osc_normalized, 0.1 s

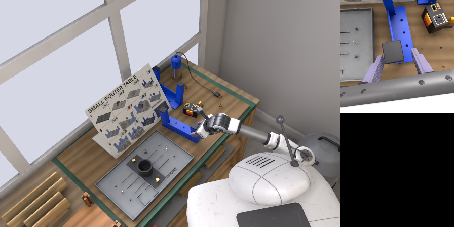R 709 56 129, 49 35 -79, 71 -69 13, 60. Base. Camera -170 291 1392, 62 -8 -78, -17 -98 -4

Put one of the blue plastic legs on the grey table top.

[0.021, 0.016, -0.055, 0.000, 0.000, 0.000, -0.09, 0.000, 0.000, 0.000]
